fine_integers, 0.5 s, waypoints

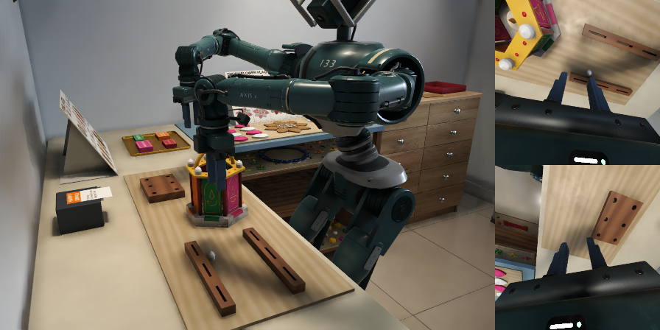R 404 -266 992, -1 0 -100, 87 50 -1, 34. L 476 150 953, 0 0 -100, -6 100 0, 38. Base. Camera 754 944 1294, -39 -86 -34, -91 41 -1
40362,-26588,99159,-15718,-27143,65,3407,47611,15000,95292,-951,31398,-16,3755,0,0,0

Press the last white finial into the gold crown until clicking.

40377,-26594,99184,-15720,-27144,71,3407,50906,20362,86268,124,31347,34,3755,-1,-1,0
